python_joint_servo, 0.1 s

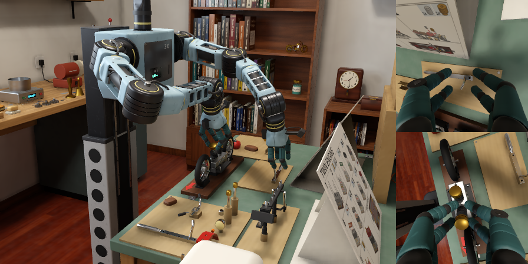R joints 70 40 -88 124 74 -69 98, 343 -24 935, 0 37 -93, 97 -24 -10, 9, tips 19 -13 129, 19 12 129, -19 18 131, -19 -20 131. L joints 83 -7 -109 45 -99 82 -33, 564 17 891, 14 31 -94, 4 -95 -31, 36, tips 19 26 131, 19 -26 131, -19 -25 131, -19 25 131. Torso joints 738. Base. Camera 803 -1242 1370, -38 88 -29, 91 40 2
right.servo_j([1.224, 0.698, -1.534, 2.166, 1.291, -1.203, 1.713])
right.gripper.move(0.009)
right.move_thumb(0.019, -0.013, 0.129)
right.move_index(0.019, 0.012, 0.129)
right.move_middle(-0.019, 0.018, 0.131)
right.move_ring(-0.019, -0.020, 0.131)
left.servo_j([1.449, -0.130, -1.902, 0.785, -1.730, 1.431, -0.574])
left.gripper.move(0.036)
left.move_thumb(0.019, 0.026, 0.131)
left.move_index(0.019, -0.026, 0.131)
left.move_middle(-0.019, -0.025, 0.131)
left.move_ring(-0.019, 0.025, 0.131)
torso.move(0.738)
base.move(0.000, 0.000, 0.000)

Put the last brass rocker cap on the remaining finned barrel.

right.servo_j([1.218, 0.699, -1.538, 2.166, 1.281, -1.195, 1.715])
right.move_middle(-0.019, 0.010, 0.129)
right.move_ring(-0.019, -0.013, 0.129)
left.gripper.move(0.035)
